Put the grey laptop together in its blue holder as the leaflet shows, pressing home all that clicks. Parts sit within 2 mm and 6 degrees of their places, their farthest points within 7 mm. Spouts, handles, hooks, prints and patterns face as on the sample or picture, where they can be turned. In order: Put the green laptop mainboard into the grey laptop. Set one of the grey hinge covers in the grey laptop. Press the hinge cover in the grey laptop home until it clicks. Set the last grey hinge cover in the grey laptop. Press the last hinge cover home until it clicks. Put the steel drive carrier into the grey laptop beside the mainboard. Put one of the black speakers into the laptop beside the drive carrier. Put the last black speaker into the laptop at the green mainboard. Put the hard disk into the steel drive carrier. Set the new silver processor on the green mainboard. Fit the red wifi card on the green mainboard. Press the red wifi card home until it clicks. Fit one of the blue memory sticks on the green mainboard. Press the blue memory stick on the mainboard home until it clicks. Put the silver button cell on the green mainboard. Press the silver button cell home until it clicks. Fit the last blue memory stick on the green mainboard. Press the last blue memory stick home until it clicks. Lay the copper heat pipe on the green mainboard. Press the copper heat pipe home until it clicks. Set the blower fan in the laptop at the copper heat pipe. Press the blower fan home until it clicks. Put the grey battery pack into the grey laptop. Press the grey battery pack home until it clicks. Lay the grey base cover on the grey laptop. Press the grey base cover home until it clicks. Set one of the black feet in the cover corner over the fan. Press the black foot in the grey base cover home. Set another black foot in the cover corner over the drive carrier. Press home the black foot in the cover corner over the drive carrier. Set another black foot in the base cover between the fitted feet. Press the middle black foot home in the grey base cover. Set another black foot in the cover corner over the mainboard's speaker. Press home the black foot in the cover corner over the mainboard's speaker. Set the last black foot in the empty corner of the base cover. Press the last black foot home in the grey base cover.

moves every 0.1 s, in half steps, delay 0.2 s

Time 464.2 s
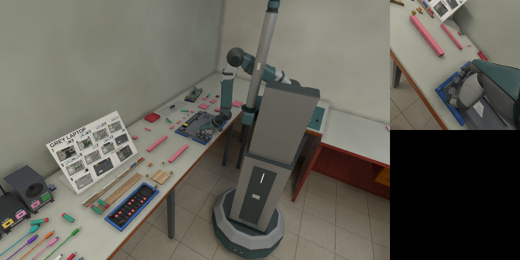C536 R526729540497600498403498526007t518531607i518561608m506544567e558588537

Rm500499505
Rm500500505
Rt500501500
hold
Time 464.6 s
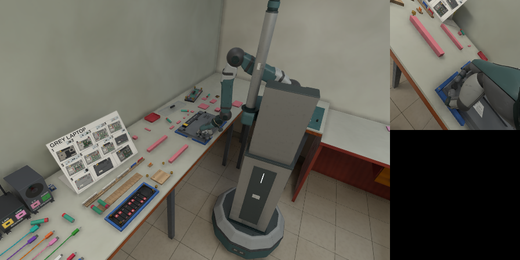C536 R526729540497600498403498526012t517528607i517566608m506543571e558588537

hold
R500490500
R500480500t500505500i501494500m500500501
R502478500
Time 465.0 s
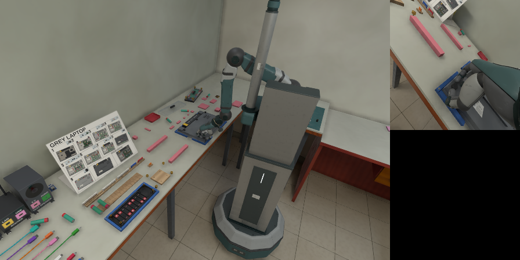C536 R526728540497600498403498526011t517528607i517566608m506544574e558588537

R502482500i501494500
R500486500i500494500
R500490500i500494500
Rt500501500i501494500
